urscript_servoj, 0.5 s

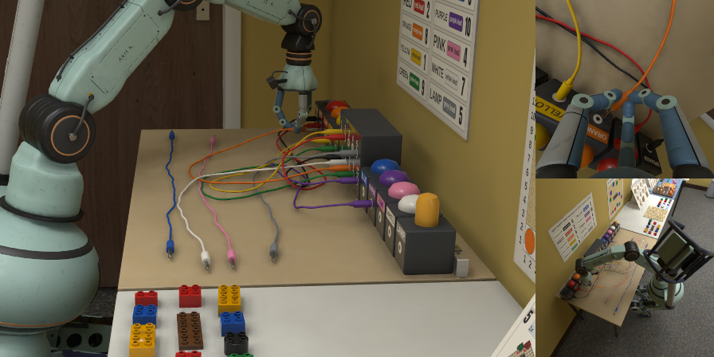R joints -12 25 73 -3 70 -70, 567 113 790, -3 0 -100, 13 99 0, 8, tips 0 -13 146, 9 9 144, -4 9 142. Torso joints 26. Base. Camera -372 -1710 1292, 41 86 -29, 90 -43 1
servoj([-0.2106, 0.4371, 1.2743, -0.0483, 1.2185, -1.2179])
rq_move(241)
set_thumb([0.000, -0.013, 0.146])
set_index([0.009, 0.009, 0.144])
set_middle([-0.004, 0.009, 0.142])
set_torso([0.026])
set_base([0.000, 0.000, 0.0000])

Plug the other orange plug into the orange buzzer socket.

servoj([-0.2024, 0.4535, 1.2577, -0.0484, 1.2146, -1.2250])
rq_move(243)
set_thumb([0.000, 0.009, 0.133])
set_index([-0.012, -0.007, 0.128])
set_middle([0.010, -0.006, 0.130])
